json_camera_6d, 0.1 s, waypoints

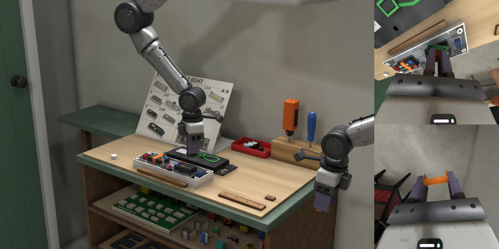R 366 204 1319, -9 92 39, 56 -28 78, 46. L 20 82 1675, 1 94 33, 24 31 -92, 11. Base. Camera 737, -1 -95 -33
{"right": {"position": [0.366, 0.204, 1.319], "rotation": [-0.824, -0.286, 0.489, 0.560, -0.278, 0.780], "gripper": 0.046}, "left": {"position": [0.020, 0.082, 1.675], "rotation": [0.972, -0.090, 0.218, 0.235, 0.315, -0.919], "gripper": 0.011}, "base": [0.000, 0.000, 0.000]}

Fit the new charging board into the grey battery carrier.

{"right": {"position": [0.366, 0.204, 1.319], "rotation": [-0.831, -0.283, 0.479, 0.549, -0.280, 0.787], "gripper": 0.036}, "left": {"position": [-0.013, 0.072, 1.689], "rotation": [0.977, 0.056, -0.208, -0.214, 0.323, -0.922], "gripper": 0.000}, "base": [0.000, 0.000, 0.000]}
